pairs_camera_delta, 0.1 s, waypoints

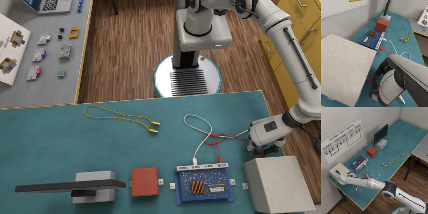R 430 194 772, 28 66 70, -96 14 25, 0, tips 24 54 155, 26 78 157, 9 64 89, -14 61 80, -31 60 72. Base. Camera 841, -4 -43 -90

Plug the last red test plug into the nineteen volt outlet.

position x=-1 y=+2 z=-1 rotation rx=-0.1 ry=+0.0 rz=+0.0 grip=+1 thumb thumb_x=+4 thumb_y=+18 thumb_z=-9 index index_x=+3 index_y=-16 index_z=-10 middle middle_x=+0 middle_y=+0 middle_z=+0 ring ring_x=+0 ring_y=+0 ring_z=+0 little little_x=+0 little_y=+0 little_z=+0 | base forward=+0 left=+1 turn_left=+0.0
